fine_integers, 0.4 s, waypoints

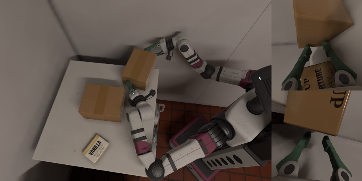R 636 117 906, 50 74 -45, 40 26 88, 36. L 517 338 903, 90 -24 -36, -42 -27 -87, 36. Camera 141 561 1700, 38 -26 -89, -60 -80 -3
63605,11741,90585,9572,23206,15161,3578,51743,33778,90313,-16724,14869,-13686,3578

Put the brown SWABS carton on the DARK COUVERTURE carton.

63381,12121,90572,9574,23215,15152,3578,51940,33442,90330,-16758,14861,-13663,3578
